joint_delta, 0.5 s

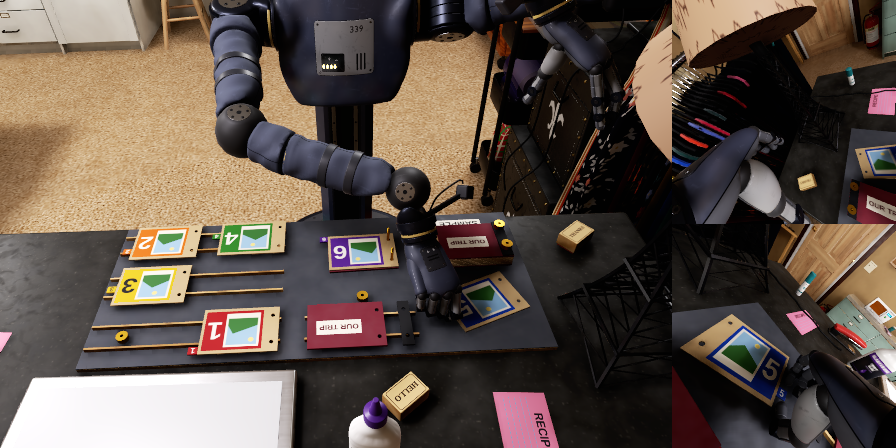R joints 78 -2 -92 65 49 -60 57, 616 140 766, 0 0 -100, 93 36 0, 13, tips 17 27 106, 17 67 107, 7 43 74, -10 40 66, -21 39 59. L joints 131 60 -102 114 80 -108 93, 477 330 1069, 0 0 -100, -67 -74 0, 96, tips 15 12 123, 21 -106 124, 4 -106 125, -13 -107 122, -28 -104 102. Torso joints 570. Base. Camera 1180 -25 1491, -74 -1 -68, 2 100 -4

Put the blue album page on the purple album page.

R498502495509483506510493t500505500i500496500m500500500r500500500l500500499 L499500500499500501499500 B500500500
